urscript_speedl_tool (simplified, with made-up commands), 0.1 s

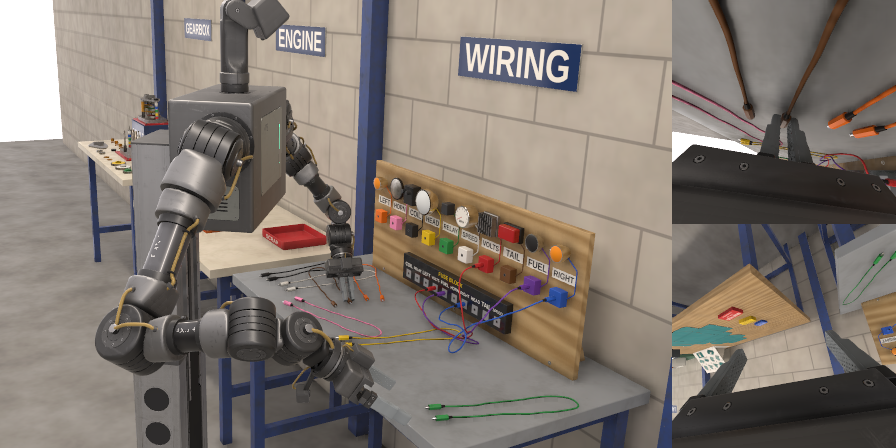R 116 632 1152, 82 57 11, -14 0 99, 110. L 60 843 2165, 16 77 -62, 96 1 26, 11. Base. Camera 865, 1 27 96, 100 -3 0

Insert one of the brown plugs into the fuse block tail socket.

right: speedl(in_tool([0.000, 0.000, 0.000, 0.00, 0.00, 0.00]), a=5)
right: rq_move(0)
left: speedl(in_tool([-0.098, 0.018, -0.055, -0.07, -0.05, -0.12]), a=5)
left: rq_move(255)
set_base([0.000, 0.000, 0.00])
